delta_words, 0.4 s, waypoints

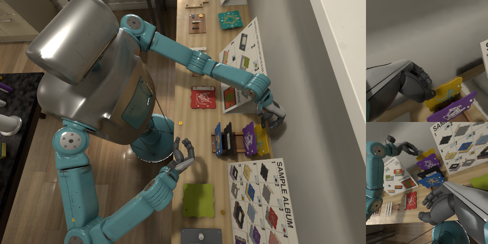R -44 620 130, -15 33 93, 76 64 -10, 20, tips 15 30 124, 21 65 125, 4 65 125. L 325 701 208, -4 91 -42, -100 -5 0, 18, tips 15 -30 124, 21 -63 125, 4 -63 125. Base. Camera 1718, -6 95 32, 100 6 0

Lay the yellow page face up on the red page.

R open 1t500500500 L left 1 down 39 near 8 close 7t500495500i500504500m500505500 B500500500
